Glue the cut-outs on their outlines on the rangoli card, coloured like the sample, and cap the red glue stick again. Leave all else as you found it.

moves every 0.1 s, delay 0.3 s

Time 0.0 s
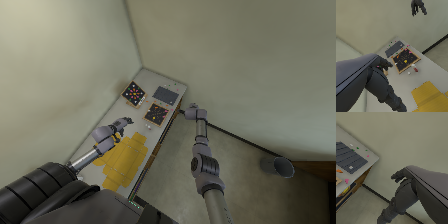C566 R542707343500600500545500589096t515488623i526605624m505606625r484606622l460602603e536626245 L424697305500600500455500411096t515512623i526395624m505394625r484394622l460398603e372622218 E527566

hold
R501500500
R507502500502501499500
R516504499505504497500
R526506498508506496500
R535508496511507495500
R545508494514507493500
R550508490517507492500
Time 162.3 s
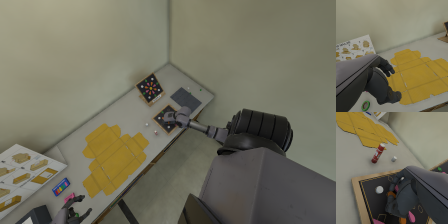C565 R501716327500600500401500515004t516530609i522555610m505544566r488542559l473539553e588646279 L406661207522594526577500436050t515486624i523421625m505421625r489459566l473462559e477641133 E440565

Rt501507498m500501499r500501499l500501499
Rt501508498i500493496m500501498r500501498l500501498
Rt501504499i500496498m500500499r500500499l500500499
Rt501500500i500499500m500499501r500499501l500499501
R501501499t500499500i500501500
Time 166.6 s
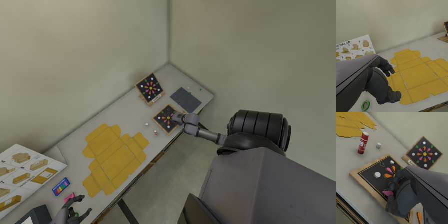C565 R516712325500600500416500555004t515531609i522555610m505543570r489540562l473538556e599641268 L406661207522594526577500436050t515486624i523421625m505421625r489459566l473462559e477641133 E440565

R451479476499481500500m500500497r500501497l500501498
R452483477499482500500
R455487478500483500500
R461493480500485500500m500501498r500501499l500501498
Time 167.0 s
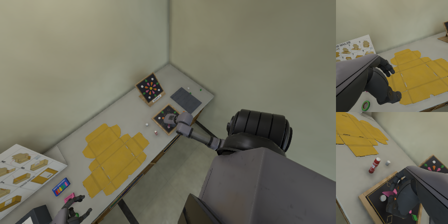C565 R497702316500600501406500533004t515531609i522555610m505543567r489540559l473538554e582648260 L406661207522594526577500436050t515486624i523421625m505421625r489459566l473462559e477641133 E440565

R474501487499490500500
R487508494499495500500
R497508499
R500505499
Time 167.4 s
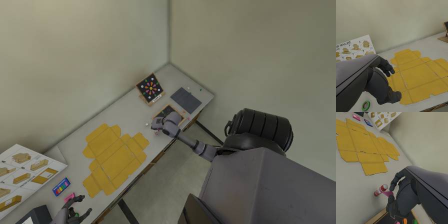C565 R479698307500600501401500511004t515531609i522555610m505544564r488542557l472539552e564652255 L406661207522594526577500436050t515486624i523421625m505421625r489459566l473462559e477641133 E440565

hold
hold
R502500500
R503496500
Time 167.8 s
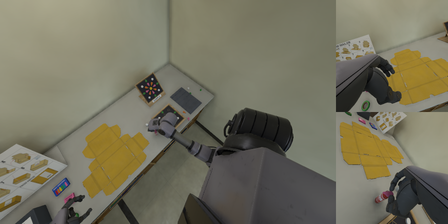C565 R477700306500600500400500508004t515531608i522555610m505544563r488542556l472540551e563652255 L406661207522594526577500436050t515486624i523421625m505421625r489459566l473462559e477641133 E440565

R507494504
R513494509500501500500
R523499515500508500500
R528504519500518500500
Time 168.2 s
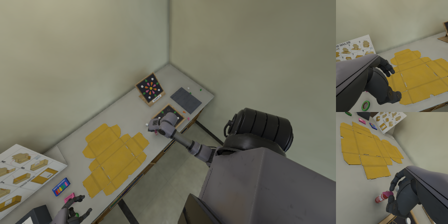C565 R478699306500600500400500508004t515531609i522555610m505544563r488542556l472540551e564652255 L406661207522594526577499436050t515486624i523421625m505421625r489459566l473462559e477641133 E440565

R526507517500527500500
R518506512500532500500
R513506509501535500500
R512506508501536500500
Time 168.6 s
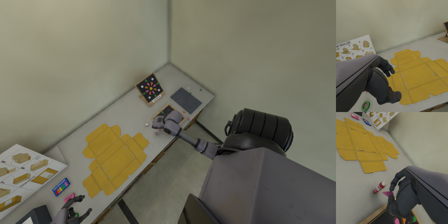C565 R487699313500600500403500525004t515531609i522555610m505544563r488542556l472540551e575650258 L406661207523594526577499436050t515486624i523421625m505421625r489459566l473462559e477641133 E440565

R513506508501536500500
R512506508501535500500
R511506508501536500500
R510506508500535500500
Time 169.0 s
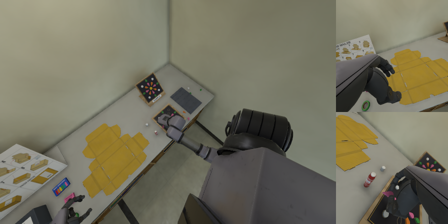C565 R493701317500600500427500569004t515531609i522555610m505544563r488542556l472540551e573649248 L406661207522594526577500436050t515486624i523421625m505421625r489459566l473462559e477641133 E440565

R511506508500535500500
R512506508500536499500
R511506507501536499500
R510506507501536499500
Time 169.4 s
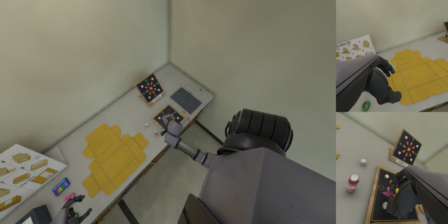C565 R498704321499600500471500596004t515531609i522555610m505544563r488542556l472540551e568649246 L406661207522594526577500436050t515486624i523421625m505421625r489459566l473462559e477641133 E440565

R510507507500535500500
R511507508500535500500
R512507509500535500500
R511507508500535499500
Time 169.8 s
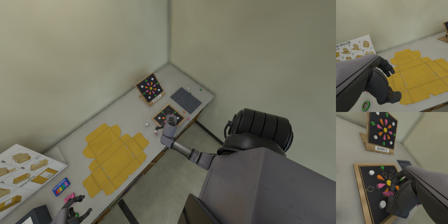C565 R503707324500600500522500598004t515531609i522555610m505544563r488542556l472540551e561651249 L406661207522594526577500436050t515486624i523421625m505421625r489459566l473462559e477641133 E440565

R511507508499533499500
R509506507499529500500
R507505505500522500500
R505505503500515499500t503509497m500501499r500501499l500501500
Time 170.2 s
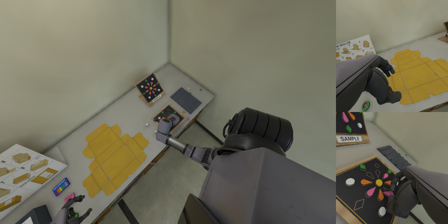C565 R508710327500600501567500574004t515531609i522555610m505544563r488542556l472540551e554653258 L406661207522594526577500436050t515486624i523421625m505421625r489459566l473462559e477641133 E440565

R502503501500508499500
hold
hold
hold
